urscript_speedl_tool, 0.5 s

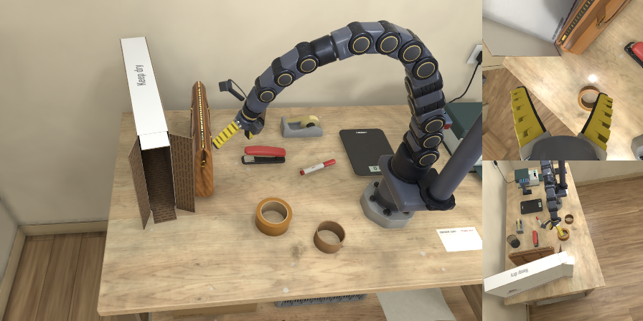R 27 707 710, -37 93 -2, 71 29 64, 79. Camera 1878, 5 74 67, 100 -7 0

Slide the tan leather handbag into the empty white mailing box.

speedl(in_tool([0.254, 0.071, 0.006, 0.01, -0.02, 0.82]), a=5)
rq_move(46)
